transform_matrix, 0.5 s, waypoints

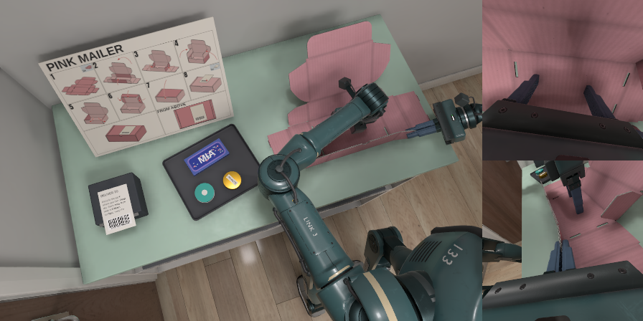R 425 -137 42, 8 86 -50, 99 -12 -5, 2. L 500 30 15, 9 -1 -100, -6 -100 0, 88. Base. Camera 188 422 958, 29 -7 -95, -25 -97 0
right matrix: 0.104 0.991 0.081 0.425 0.494 -0.122 0.861 -0.137 0.863 -0.050 -0.502 0.042; gripper: 0.002
left matrix: 0.994 -0.065 0.092 0.500 -0.064 -0.998 -0.006 0.030 0.093 0.000 -0.996 0.015; gripper: 0.088
base: 0.000 0.000 0.000

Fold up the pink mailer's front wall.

right matrix: -0.588 0.796 0.143 0.409 0.403 0.135 0.905 -0.178 0.701 0.590 -0.400 0.039; gripper: 0.018
left matrix: 0.995 -0.050 0.089 0.500 -0.049 -0.999 -0.005 0.029 0.089 0.001 -0.996 0.005
